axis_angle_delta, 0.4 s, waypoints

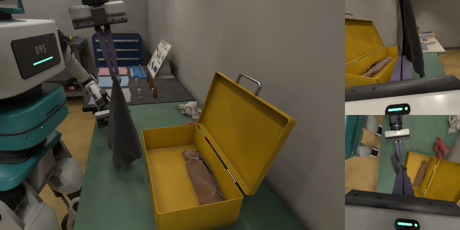R 362 -34 357, 14 3 -99, 95 29 14, 2. L 379 -24 129, 54 -84 -5, -84 -54 0, 2. Base. Camera 521 -600 511, 2 89 -46, 100 -1 3

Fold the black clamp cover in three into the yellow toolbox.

right position: 0.8 -3.0 -0.2; rotation: -0.20 -0.10 0.98 4.4; gripper: 0.0
left position: 0.4 -0.8 0.6; rotation: 0.92 0.21 -0.32 7.1; gripper: 0.0
base: 0.0 0.0 0.0
